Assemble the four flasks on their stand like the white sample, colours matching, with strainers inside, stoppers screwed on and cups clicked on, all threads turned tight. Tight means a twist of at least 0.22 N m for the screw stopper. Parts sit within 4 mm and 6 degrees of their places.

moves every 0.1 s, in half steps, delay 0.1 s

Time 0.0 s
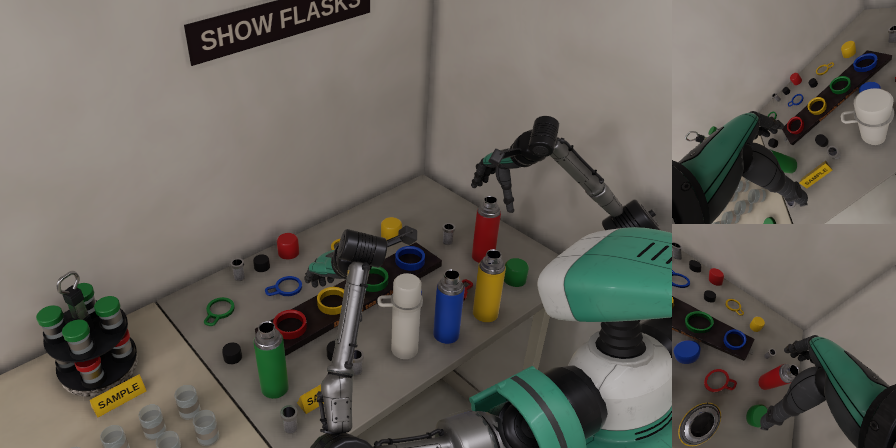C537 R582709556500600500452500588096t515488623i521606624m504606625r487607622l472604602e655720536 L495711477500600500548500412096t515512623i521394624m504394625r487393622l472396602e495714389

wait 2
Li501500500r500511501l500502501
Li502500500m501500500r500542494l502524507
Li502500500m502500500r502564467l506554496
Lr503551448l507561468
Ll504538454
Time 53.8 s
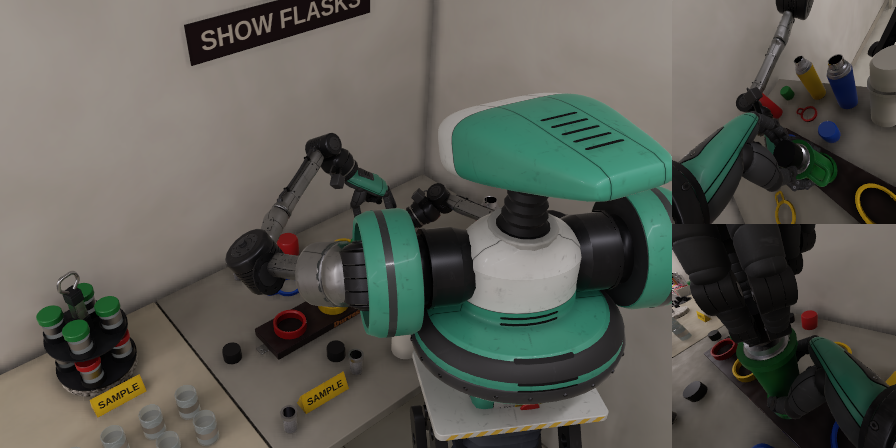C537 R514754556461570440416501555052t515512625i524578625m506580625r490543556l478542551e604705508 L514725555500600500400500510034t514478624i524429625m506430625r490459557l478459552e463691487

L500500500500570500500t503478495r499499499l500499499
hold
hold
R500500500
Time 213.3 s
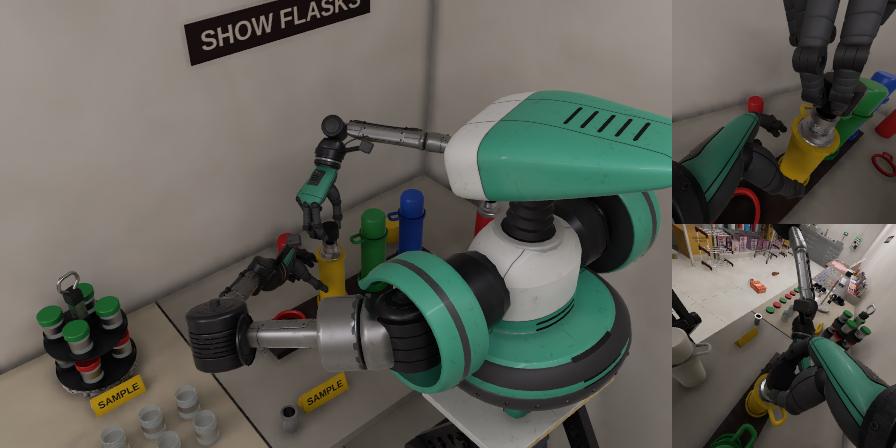C537 R488716536519597483434500425033t516522624i524570626m506570625r490543556l478541551e571672538 L481749534569570521530499405084t515503625i524404626m506404625r490460566l479461559e450680424

R500524500 L529528508t500496500i500504500m500504500
R500526500 L523522506m500505500
R500524500 L515514504t500497500i500504500m500505500
R501518498 L510508503t500497500i500504500m500505500
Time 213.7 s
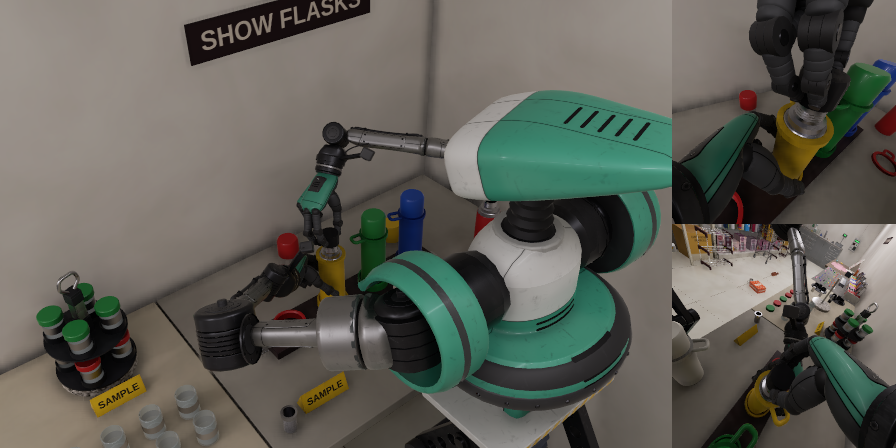C537 R488721537518597483434499425033t516522624i524570626m506570625r490543556l478541551e571674537 L487754535569570521530499405077t515500625i524408626m506407625r490460566l479461559e452683427

R501512498 Lt500497500i500504500m500505500
R500508500 Lt500497500i500504500m500505500
Lt500497500i500504500m500505500
Lt500497500i500504500m500505500
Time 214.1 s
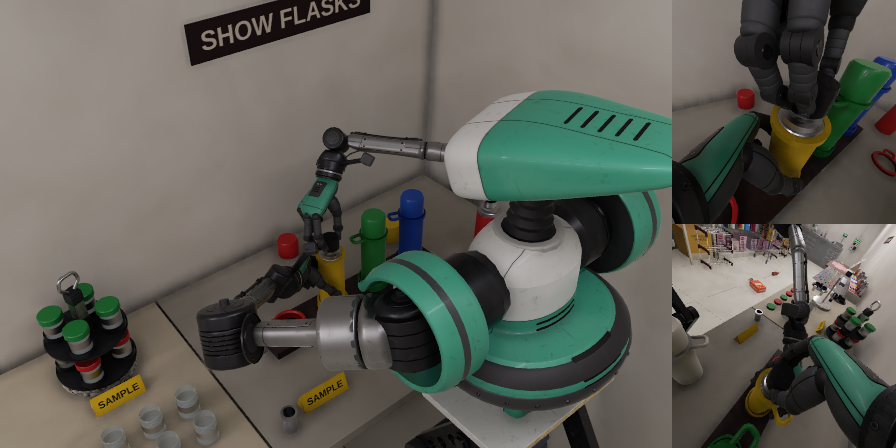C537 R488723537518597483434499425033t517522624i524570626m506570625r490543556l478541551e571675537 L489755536569570521530499404068t515496625i524412626m506414625r490460566l479461559e452684428

Rt502534488i497481494 Lt500497500i500504500m500505500
Lt500497500i500505500m500505500
Lt500497500i500505500m500501500
Lt500497500i500505500
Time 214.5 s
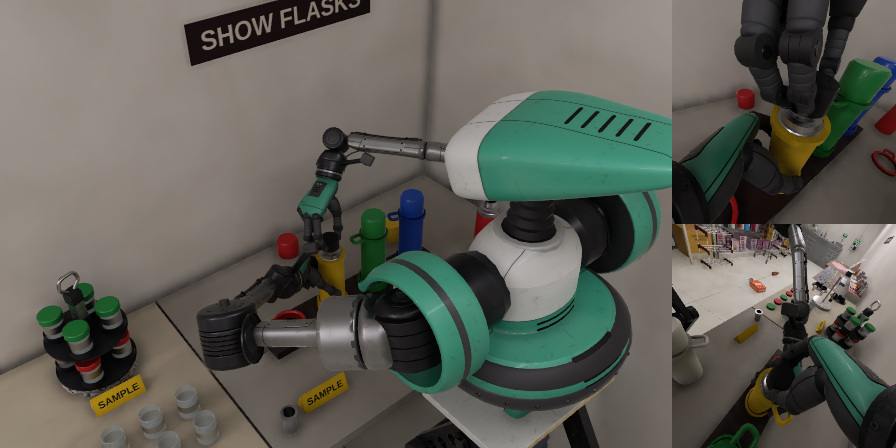C537 R488723537518597483434499425033t517522624i524570626m506570625r490543556l478541551e571675537 L488755536568570521530500405059t515493625i524418626m506419626r490460566l479461559e452684428

Lt500497500i500505500m500499500
R500504500500502500500t501532489i498482495m500485495 Lt500497500i499500500
R500504500500516500500t500530490i498483495m500486495 Lt499500500i500501500m500501500
R502506501500530500500t500528492i498484496m500487496e543502524 Lt500487499i499507499m500507499r500500499l500500499
R502504501500538500500t501527492i498485496m500488496 Lt501474496i499515498m500514497r500500497l500500497
